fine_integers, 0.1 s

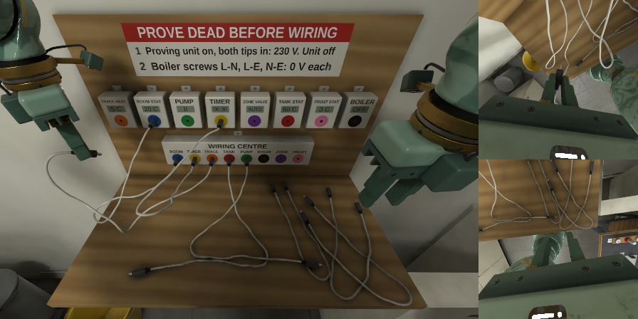R 344 -206 366, 14 2 -99, 8 -100 -1, 32. L 449 287 372, 1 -4 -100, -75 -66 2, 13. Base. Head 0 39. Camera 149 0 592, 78 0 -63, 0 -100 0
34368,-20566,36561,-31200,-1262,-2197,3233,44850,28725,37180,28365,-12730,435,1261,0,0,0,-12,6808

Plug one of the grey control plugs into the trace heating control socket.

34356,-20583,36562,-31198,-1262,-2209,3233,43428,29472,37391,28112,-13950,-677,0,-4,11,6,11,6798
